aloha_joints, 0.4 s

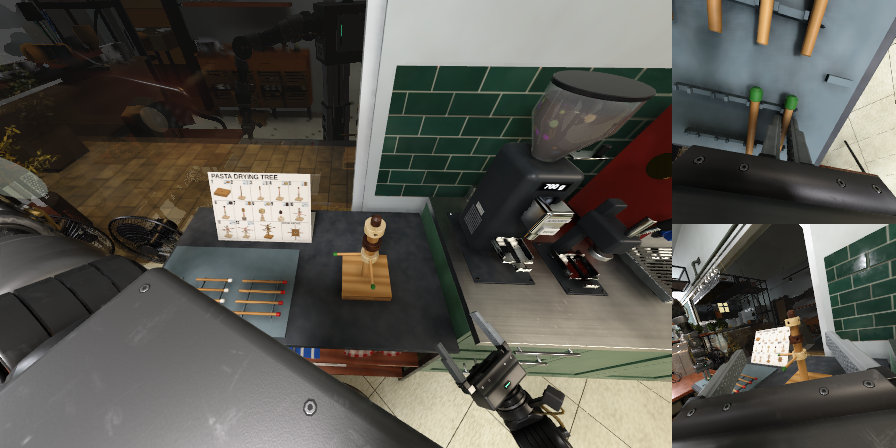R joints 22 55 -89 117 36 25 -144, 373 -130 1092, 48 84 24, 87 -50 0, 110. L joints -23 83 -56 76 -12 3 -159, 83 726 825, -4 8 -100, -90 -44 0, 10. Torso joints 917. Base. Camera 119 37 1610, 58 31 -75, 47 -88 0
[-0.407, 1.453, -0.981, 1.320, -0.209, 0.056, -2.779, 0.09, 0.385, 0.954, -1.547, 2.036, 0.620, 0.441, -2.516, 1.00, 0.917, 0.000, 0.000, 0.000]

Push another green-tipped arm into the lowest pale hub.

[-0.415, 1.469, -0.983, 1.339, -0.201, 0.052, -2.767, 0.00, 0.385, 0.954, -1.547, 2.036, 0.620, 0.442, -2.515, 1.00, 0.917, 0.000, 0.000, 0.000]
